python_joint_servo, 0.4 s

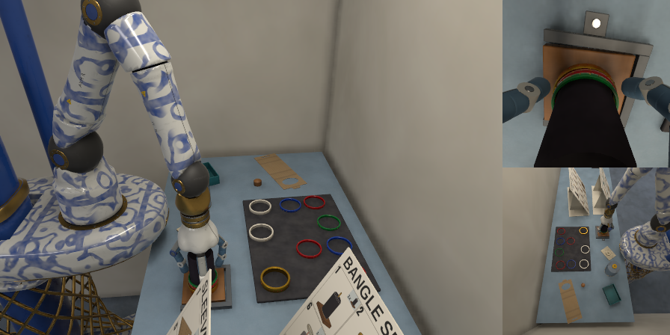R joints 24 24 -6 139 8 16 -15, 326 -149 54, 1 -1 -100, 93 -38 2, 75, tips 0 -46 147, 39 22 147, -39 23 147. Torso joints 532. Base. Camera 395 -754 673, 7 86 -50, 100 -9 -2
arm.servo_j([0.414, 0.423, -0.102, 2.424, 0.147, 0.283, -0.259])
arm.gripper.move(0.075)
arm.move_thumb(0.000, -0.046, 0.147)
arm.move_index(0.039, 0.022, 0.147)
arm.move_middle(-0.039, 0.023, 0.147)
torso.move(0.532)
base.move(0.000, 0.000, 0.000)

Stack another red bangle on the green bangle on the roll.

arm.servo_j([0.345, 0.220, -0.170, 2.403, 0.074, 0.506, -0.188])
arm.move_index(0.039, 0.023, 0.147)
